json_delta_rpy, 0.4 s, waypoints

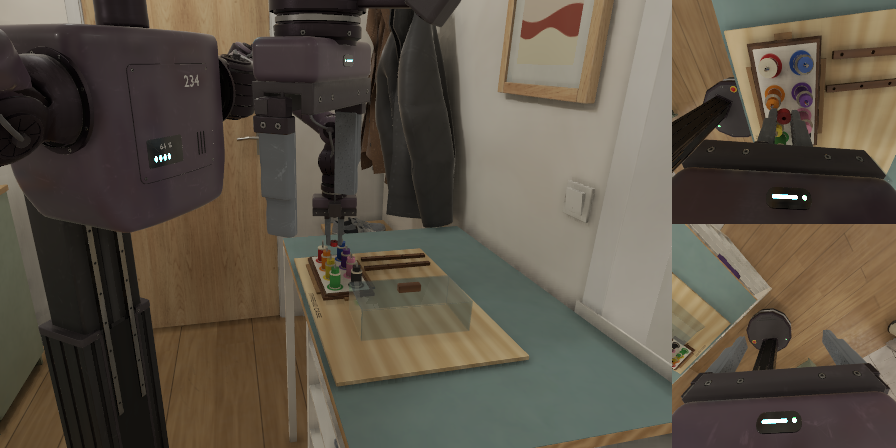R 465 -212 451, 0 0 -100, 0 -100 0, 110. L 174 495 111, 0 0 -100, 91 42 0, 19. Base. Camera 623 -545 559, -37 87 -34, 92 40 1

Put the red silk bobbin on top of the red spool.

{"right": {"position": {"x": 0.8, "y": -0.8, "z": -0.3}, "rotation": {"roll": 0.0, "pitch": -0.1, "yaw": 0.0}}, "left": {"position": {"x": -49.2, "y": 38.9, "z": 0.7}, "rotation": {"roll": 0.1, "pitch": 0.1, "yaw": 0.0}, "grip": 0.00}}
